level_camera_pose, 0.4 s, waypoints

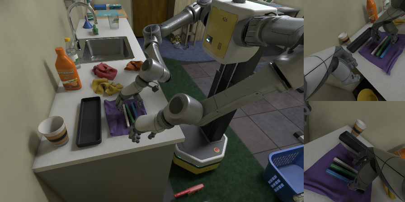R -92 545 555, 0 100 0, -97 0 -25, 61, tips 12 12 134, 25 89 136, 6 89 135, -11 90 131. L -14 503 368, -5 99 11, 99 6 -9, 27, tips 15 -29 134, 25 -72 135, 7 -73 135, -12 -73 131. Base. Camera 1505, 2 66 75, 100 -3 0
R477636389500600500403500475061t500500500i500500500m500500500r500500500 L496626342495599511599506491027t500500500i500500500m500500500r500500500 B500500500

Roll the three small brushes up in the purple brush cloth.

R477637389500600500404500473069t499495500i500505500m500505500r500505500 Lm500500501
